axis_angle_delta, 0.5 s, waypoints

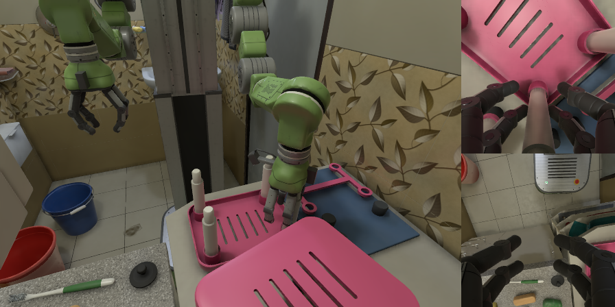R 335 -203 232, 0 0 -100, 0 100 0, 39, tips 18 -28 147, 18 27 146, -18 27 146, -18 -27 146. L 548 185 82, 0 0 -100, -76 64 0, 46, tips 18 31 146, 18 -31 146, -18 -19 150, -18 20 150. Base. Camera 901 2 487, -82 15 -55, 18 98 -1

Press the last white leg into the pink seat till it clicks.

right position: 0.0 0.0 0.0; gripper: 4.0; thumb: 0.0 0.0 0.0; index: 0.0 0.1 0.0; middle: 0.0 0.1 0.0; ring: 0.0 -0.1 0.0
left position: 0.0 0.0 -0.5; rotation: 0.07 -0.99 -0.09 0.1; gripper: 4.6; thumb: 0.0 0.0 0.0; index: 0.0 0.0 0.0; middle: 0.0 1.7 -0.5; ring: 0.0 -1.7 -0.4
